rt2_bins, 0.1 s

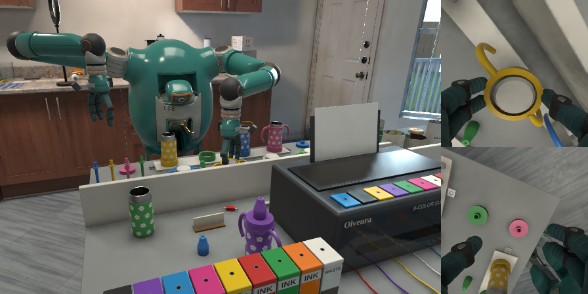R 342 -302 221, 0 0 -100, -90 -43 0, 73, tips 0 -46 146, 12 45 147, -12 45 146. L 552 74 99, 0 0 -100, 77 -64 0, 59, tips 0 38 145, 12 -38 147, -12 -39 147. Base. Camera 1417 -265 491, -88 31 -35, 33 94 0

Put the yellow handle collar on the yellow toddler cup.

0 128 128 128 128 128 128 106 128 128 128 128 128 128 128 128 128 121 123 138 128 128 128 166 128 128 128 128 128 128 128 128 128 128 128 128
